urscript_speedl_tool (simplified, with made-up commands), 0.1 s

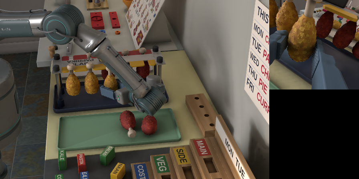R -85 822 1392, -50 24 83, 86 -1 51, 50. Camera 912, -1 52 86, 100 2 0

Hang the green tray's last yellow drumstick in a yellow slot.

speedl(in_tool([0.024, 0.042, 0.071, 0.00, 0.00, 0.00]), a=5)
rq_move(128)
